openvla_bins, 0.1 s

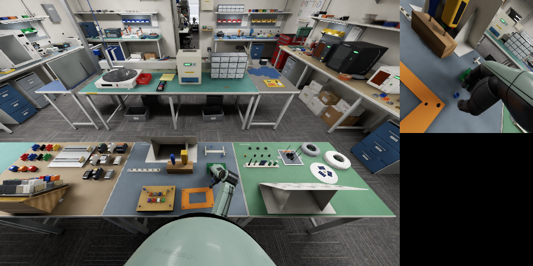R 104 317 932, 0 70 71, -26 -69 68, 34, tips 20 29 149, 31 83 150, 8 83 150, -14 48 80. Base. Head 0 45. Camera 933, 0 -71 -71

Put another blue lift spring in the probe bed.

126 131 131 128 128 128 54 128 129 128 128 128 128 128 127 128 128 128 128 128 128 128 128 128
